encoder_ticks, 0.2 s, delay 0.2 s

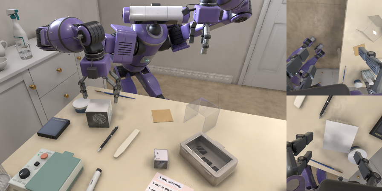R joints -49 101 109 108 109 -102 57, 487 -417 865, -1 1 -100, -49 -87 0, 115. L joints 158 59 -70 97 -59 110 -40, 536 19 1009, 0 0 -100, 87 -50 0, 124. Torso joints 150. Camera 1108 -546 1274, -74 38 -55, 46 89 0
1490,3199,3292,3278,3284,883,2698,115,3850,2724,1249,3149,1382,3304,1588,124,150

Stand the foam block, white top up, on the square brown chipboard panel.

1502,3205,3201,3251,3243,953,2646,103,3850,2723,1249,3146,1382,3305,1587,124,149
